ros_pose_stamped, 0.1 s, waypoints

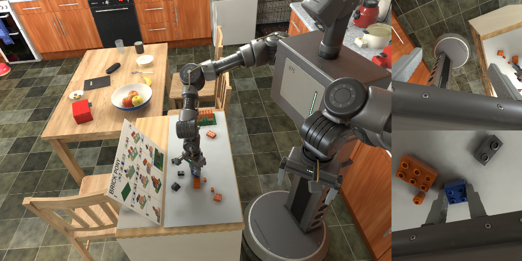R 517 -149 30, 0 0 -100, 46 -89 0, 30. L 351 339 462, 0 0 -100, 64 -77 0, 110. Base. Camera 701 633 1078, -19 -70 -69, -94 33 -8
right_pose: {position: {x: 0.5168, y: -0.1489, z: 0.0298}, orientation: {x: -0.972, y: -0.235, z: -0.002, w: 0.001}}
right_gripper: {position: 0.0305}
left_pose: {position: {x: 0.3508, y: 0.3394, z: 0.4621}, orientation: {x: 0.941, y: 0.339, z: -0.002, w: 0.000}}
left_gripper: {position: 0.1100}
base: {forward: 0.0000, left: 0.0000, turn_left: 0.000}

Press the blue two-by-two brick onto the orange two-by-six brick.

right_pose: {position: {x: 0.5069, y: -0.1772, z: 0.0598}, orientation: {x: -0.972, y: -0.235, z: -0.003, w: 0.001}}
right_gripper: {position: 0.0000}
left_pose: {position: {x: 0.3514, y: 0.3398, z: 0.4623}, orientation: {x: 0.942, y: 0.337, z: -0.002, w: 0.000}}
base: {forward: 0.0000, left: 0.0000, turn_left: -0.001}
